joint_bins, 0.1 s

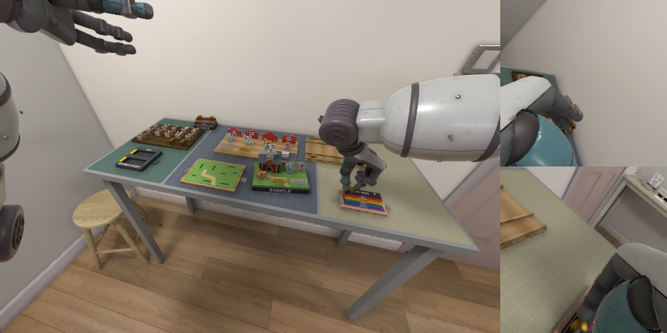R joints 140 42 -114 110 77 -105 146, 709 -251 50, 0 -1 -100, 15 -99 1, 5, tips 21 39 153, 24 76 155, 9 54 85. L joints 87 48 -2 136 48 -104 133, 657 300 446, 76 -62 -21, -54 -77 33, 119, tips 21 14 152, 30 -130 154, 6 -130 154. Torso joints 331. Base. Camera 251 12 453, 78 11 -62, 14 -99 0

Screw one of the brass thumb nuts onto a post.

128 128 128 128 128 128 128 0 128 128 128 128 128 128 128 128 128 128 128 128 128 128 128 128 255 128 128 128 128 128 128 128 128 128 128 128 128 128
